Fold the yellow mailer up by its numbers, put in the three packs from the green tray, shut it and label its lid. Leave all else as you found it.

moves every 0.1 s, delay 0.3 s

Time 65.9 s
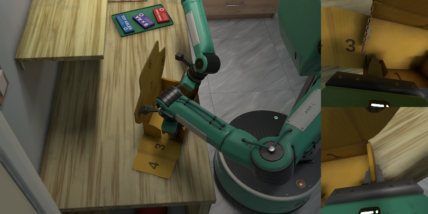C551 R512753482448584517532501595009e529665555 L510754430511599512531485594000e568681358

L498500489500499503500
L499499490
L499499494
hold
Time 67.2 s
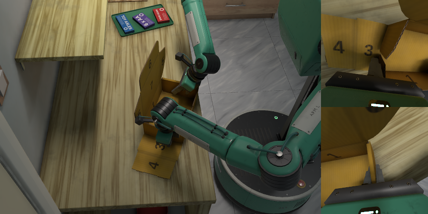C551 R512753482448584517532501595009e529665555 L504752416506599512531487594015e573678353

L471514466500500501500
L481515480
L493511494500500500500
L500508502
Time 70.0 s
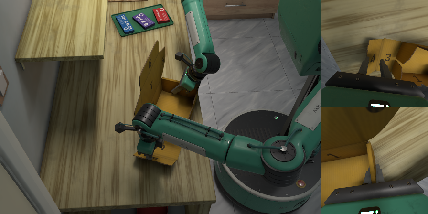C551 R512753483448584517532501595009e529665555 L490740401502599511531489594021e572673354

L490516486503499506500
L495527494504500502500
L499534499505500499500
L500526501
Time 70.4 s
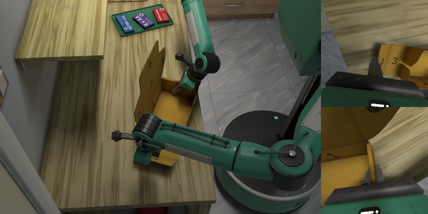C551 R512753483448584517532501595009e529665555 L485741393491599514531489595000e575675351

L500511501
hold
L500500501501500500500
hold
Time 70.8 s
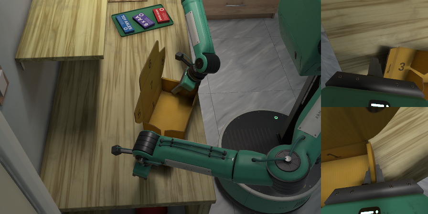C551 R512753483448584517532501595009e529665555 L484752392492598519531484594000e575680352

L500500500500500500500
L500500503500500500500
L502500516502500499500
L504500530505501499500e494501505
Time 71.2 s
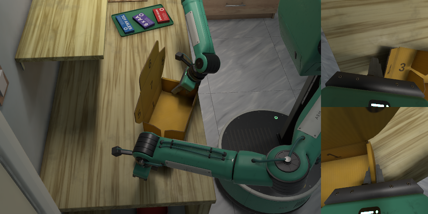C551 R512753483448584517532501595009e529665555 L484752392492598520531483594000e575681352

L507498536504501499500
L509494534502500499510
L507485526504500499508
L505477517508500498503
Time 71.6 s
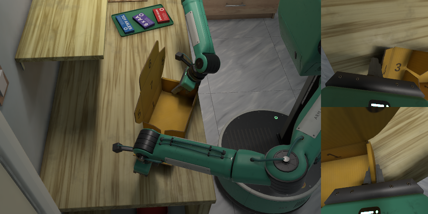C551 R512753483448584517532501595009e529665555 L485752400493597524531479593000e574681353

L504473516509500497500
L506476520508500497510
L507480524507500498500
L508485527507500498507e498498501
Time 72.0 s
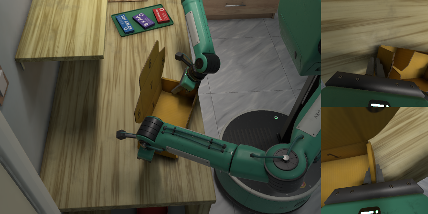C551 R512753483448584517532501595009e529665555 L488745409495595531530472591012e574680353

L509491529507500497500e496500503
L509496530507500498510e497503503
L509498529502500499500
L508499527497500501508
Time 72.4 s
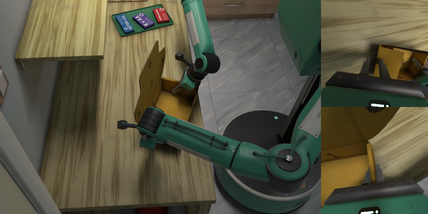C551 R512753483448584517532501595009e529665555 L492737419498591540530462588026e574679353

L506504522490501503500
L504509515486501505500
L502514509484500507500
L500519504484499510495
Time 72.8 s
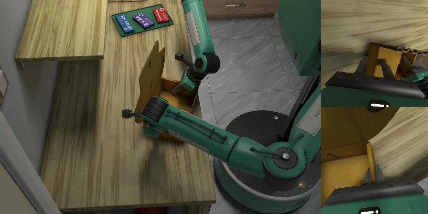C551 R512753483448584517532501595009e529665555 L495737430498591541529462588044e571678355

L499519501489498514500
L498516499494498517492
L497515497498498519500
L497517498500499519490e515509489
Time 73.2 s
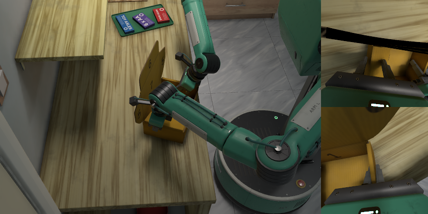C551 R512753483448584517532501595009e529665555 L496742433489597522532482593040e569677357

L497516497501499519493
L498518499501500517493
L498514497501500511500
L499507498501500504491
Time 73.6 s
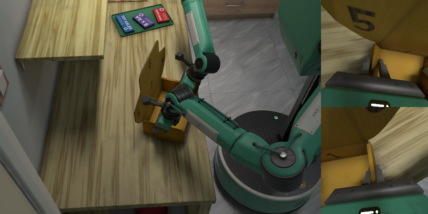C551 R512753483449584517532501595009e529665555 L495747432459590517532497595023e575680352

L498503497
L499503499
L499506499
L500511499500500499500
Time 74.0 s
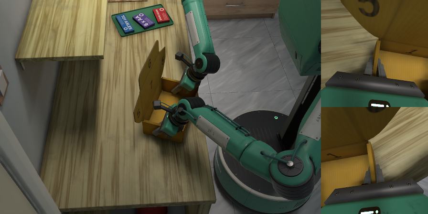C551 R512753483449584517532500595009e529665555 L494750430447583518532500595010e579683350

L501516499
L501520499
L501522499
L502524499
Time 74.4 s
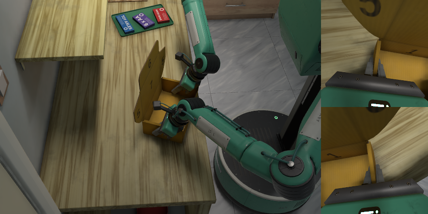C551 R512753483449584517532501595009e529665555 L494751430447583518532500595009e579684350

L502524499500500499496
L501522499500500499497
L501522499
L501522499501500500495
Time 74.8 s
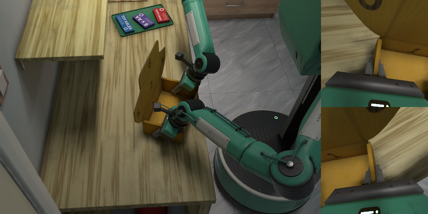C551 R512753483449584517532501595009e529665555 L494753430448583518532500595010e579684350

hold
hold
hold
hold
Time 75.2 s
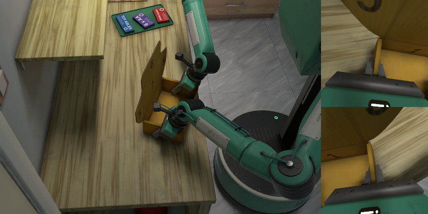C551 R512753483449584517532501595009e529666555 L494753430448584517532500595009e579685350

hold
hold
R499501500500500500500 L499501500500500500500
hold
R498501500 L498501500
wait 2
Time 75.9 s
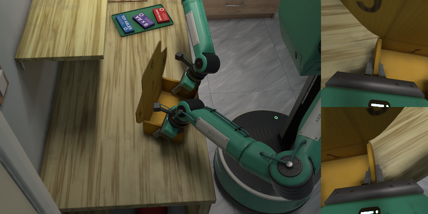C551 R512753482449584517533500595009e529665555 L494753430448584517532500595009e579685350

R501505501500500500505 L501505501500500500510
R501508501500500500511 L501509501500500500511
R501512501 L501512501
R500513501500500500510 L501514500500500500510
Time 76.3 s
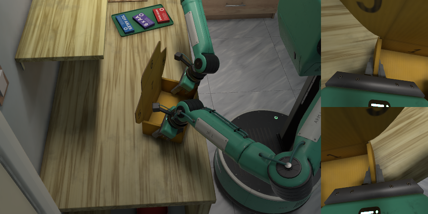C551 R512753483449584517532500595009e529665555 L494753430448584517532500595010e579684350

R501502501500501499500 L502504499499500498500
R504488500500501498500 L505490498499501495500
R511467497499501496500 L513469495499500494500e503480493
R521451495497501494504 L523451491498500493504e508471488
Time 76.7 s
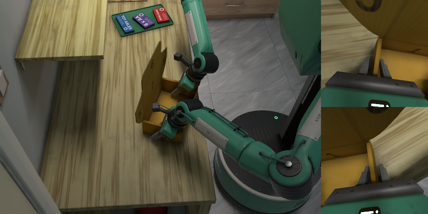C551 R513754482453587516533501595030e529666556 L495753430452586517533500595030e578684351

R524450501494507492500 L523450489496501491500e505473492
R521459509491514490503 L513460486495503489500e500478497
R517469521490519490500 L501468481496508490500e500481498
R516480531490521491503 L495474476496514491503e502485497
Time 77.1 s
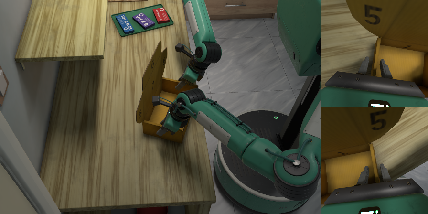C551 R520737481461591513537502593034e529657561 L502738426461591515533499594034e581674347

R516487541491521492500 L492477472497519493500e504487496
R513492548492521493506 L491479472497521495500
R502497556494518493500 L489482472497521497500
R489499560495513494506 L488484475498521497500
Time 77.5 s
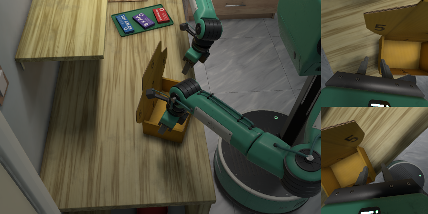C551 R526727492477597508562508578040e532655579 L501726417476596515550499587037e582667345

R478502563497509495500 L488486478498521497500
R471504563498506496507 L487487482498522498503
R468504563499504497500 L487489487497522498500
R467503562499503497507e531501539 L486490492497522499500
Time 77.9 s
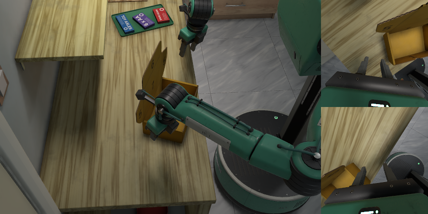C551 R523726517486599504577508563052e543658605 L495719406486597518574498567037e582665345

R467503562499504497500e528500532 L486491496498522499500e481495513
R467503562499504497507e525503526 L485492498498522499500
R467503562499504497500e521502520 L485493501498521500500
R467504562499504497507 L485495505498521500500
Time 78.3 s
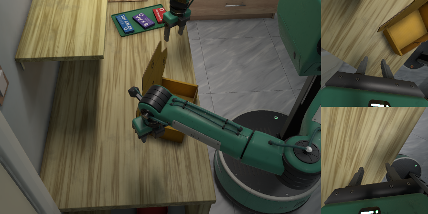C551 R509728543492600502581506558066e557659623 L489715402494598519592498540040e576663349

R467503562500504497500 L485496507498522500500
R468504561500503497506 L484495509498522500500
R469509559499501498500 L485496509498521500500
R471515556499499498505 L485496509498521500500
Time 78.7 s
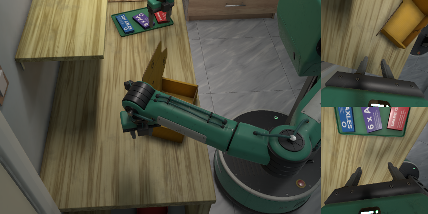C551 R495729569497600501585502553080e566660631 L482712403500599517600498509040e568662356

R475524549500496499500e494509495 L485496509498521501500e481495523
R480530539501493500500e492510493 L487496508498519501500
R488522524501494500500 L492498505499513500500
R495510509 L497500502
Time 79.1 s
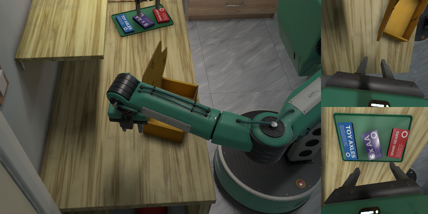C551 R484734591500600499585501553091e567662632 L476711407505599514598498482040e561662363

R499501500500499501500
L502499498500500501500
hold
hold
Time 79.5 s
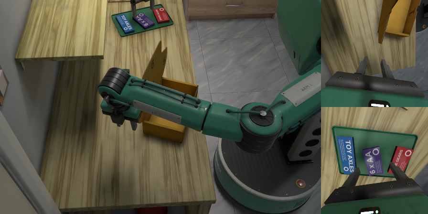C551 R479742600500600499581500559091e565665630 L472710409507599512594498467040e557660369

hold
L501499500
R502498499 L502498499
R502497498
R502497499 L503498499
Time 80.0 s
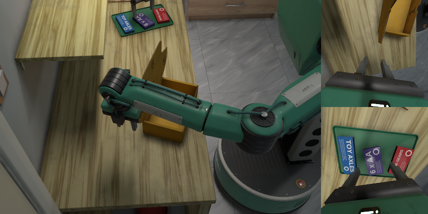C551 R479742600500600499581501559091e565665630 L473710409506599512594498467040e557660369

hold
hold
hold
R501511500500499500483
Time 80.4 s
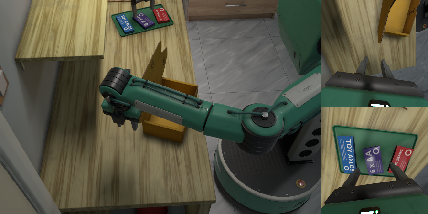C551 R480742600500600499581501559091e566665631 L473710408506599512594498467040e557660368

R501523501
R501527501
R501523500500500501492
R501515500
R501508500
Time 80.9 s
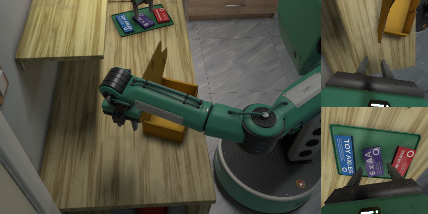C551 R480746600500600499580501559074e565667630 L473710408506599512594498467040e557660368

L501499499
hold
R501499500
hold
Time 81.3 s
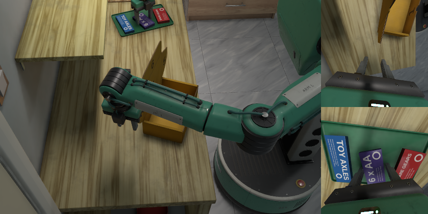C551 R479754600499600499580501559066e564670629 L473710409506599512594498467040e557660368

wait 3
R501498500
hold
hold
R501499500
hold
R502499500500500500497
hold
hold
R501499499500500500497
